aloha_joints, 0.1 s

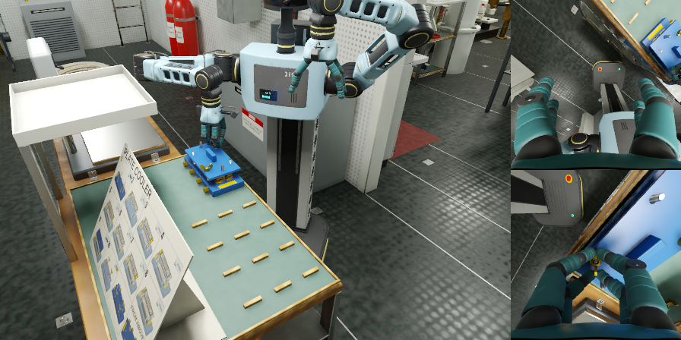R joints 101 56 -88 132 -78 94 -105, 341 -161 103, 0 0 -100, 100 3 0, 0, tips 19 -8 130, 19 7 131, -19 7 131, -19 -8 131. L joints 157 39 -118 97 -40 104 -39, 372 176 341, 0 0 -100, 0 -100 0, 112, tips 19 66 131, 19 -66 131, -19 -66 131, -19 66 131. Torso joints 625. Base. Camera 1299 331 710, -78 -28 -56, -33 94 -2
[2.737, 0.681, -2.063, 1.685, -0.693, 1.813, -0.684, 1.00, 0.019, 0.066, 0.131, 0.019, -0.066, 0.131, -0.019, -0.066, 0.131, -0.019, 0.066, 0.131, 1.758, 0.984, -1.536, 2.311, -1.364, 1.644, -1.832, 0.00, 0.019, -0.008, 0.130, 0.019, 0.007, 0.131, -0.019, 0.007, 0.131, -0.019, -0.008, 0.131, 0.625, 0.000, 0.000, 0.000]

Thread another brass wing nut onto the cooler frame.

[2.737, 0.681, -2.063, 1.685, -0.693, 1.813, -0.684, 1.00, 0.019, 0.066, 0.131, 0.019, -0.066, 0.131, -0.019, -0.066, 0.131, -0.019, 0.066, 0.131, 1.780, 0.987, -1.561, 2.321, -1.367, 1.628, -1.191, 0.00, 0.019, 0.002, 0.126, 0.019, -0.009, 0.123, -0.019, -0.009, 0.122, -0.019, 0.008, 0.123, 0.625, 0.000, 0.000, 0.000]
